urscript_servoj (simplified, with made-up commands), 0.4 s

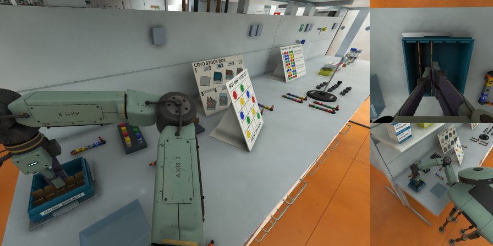R joints 27 110 -77 107 -67 96 -21, 614 227 59, 0 0 -100, 97 24 0, 1. Torso joints 606. Base. Camera 238 -32 452, 76 -30 -57, -36 -93 0
servoj([0.4741, 1.9150, -1.3435, 1.8654, -1.1705, 1.6784, -0.3635])
rq_move(253)
set_torso([0.606])
set_base([0.000, 0.000, 0.0000])

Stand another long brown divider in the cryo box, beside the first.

servoj([0.4756, 1.9028, -1.3588, 1.8797, -1.1856, 1.6633, -0.3583])
rq_move(255)
set_base([0.000, 0.000, -0.0001])
